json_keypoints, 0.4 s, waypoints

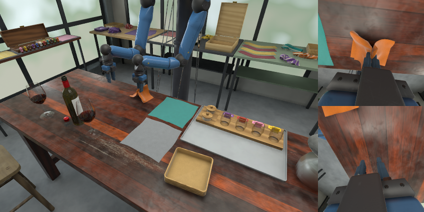R 517 -232 112, 0 0 -100, 100 9 0, 34. L 445 -13 66, 1 0 -100, 2 -100 0, 6. Base. Camera 1246 762 724, -64 -49 -59, -60 80 -1
{"right": {"points": [517.4, -231.9, 232.2, 490.3, -234.2, 112.2, 544.6, -229.4, 112.2]}, "left": {"points": [444.8, -13.2, 186.0, 445.7, -26.1, 66.1, 445.1, -0.2, 66.0]}, "base": [0.0, 0.0, 0.000]}

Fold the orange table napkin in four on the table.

{"right": {"points": [517.2, -231.9, 232.2, 490.1, -234.2, 112.2, 544.4, -229.4, 112.2]}, "left": {"points": [446.0, -13.3, 213.4, 446.4, -23.1, 93.3, 446.0, -3.1, 93.4]}}
